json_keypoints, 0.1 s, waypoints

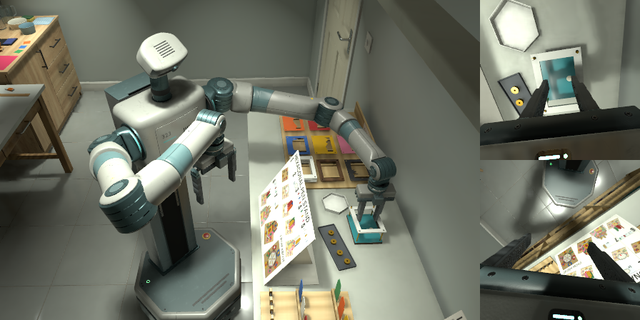R 359 -45 337, 0 0 -100, 0 100 0, 128. L 693 409 74, -1 2 -100, 70 72 0, 51. Base. Camera 1036 -586 1227, -54 52 -67, 71 71 -3
{"right": {"points": [359.2, -44.4, 456.6, 358.9, -118.6, 336.7, 358.9, 29.4, 336.4]}, "left": {"points": [694.7, 406.8, 193.8, 718.1, 434.2, 73.9, 668.5, 383.2, 73.7]}, "base": [0.0, 0.0, 0.000]}

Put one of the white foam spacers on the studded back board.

{"right": {"points": [359.4, -44.4, 456.5, 359.2, -118.5, 336.5, 359.2, 29.5, 336.4]}, "left": {"points": [697.5, 403.1, 191.5, 719.0, 434.8, 71.9, 667.6, 382.0, 71.4]}, "base": [0.2, -0.4, 0.000]}
